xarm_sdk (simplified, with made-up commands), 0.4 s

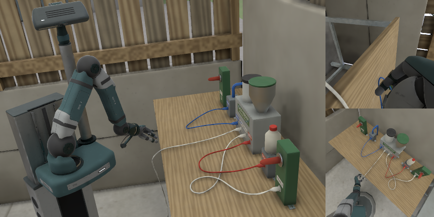R 59 495 897, 51 57 -65, -74 67 0, 16, tips 15 25 124, 15 69 125, 6 44 74. Base. Camera 1270 -462 1780, -69 59 -42, 68 72 -11
arm.set_servo_cartesian([59.3, 494.6, 897.0, 179.9, 49.8, -132.0])
arm.set_gripper_position(145)
arm.move_thumb(14.8, 24.9, 124.4)
arm.move_index(15.2, 68.6, 125.3)
arm.move_middle(6.4, 43.9, 74.3)
base.move(0.0, 0.0, 0.0)

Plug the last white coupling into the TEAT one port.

arm.set_servo_cartesian([67.6, 503.9, 881.1, 179.8, 49.8, -133.0])
arm.set_gripper_position(146)
arm.move_thumb(15.0, 24.3, 124.4)
arm.move_index(15.0, 69.1, 125.2)
arm.move_middle(6.4, 43.9, 74.4)
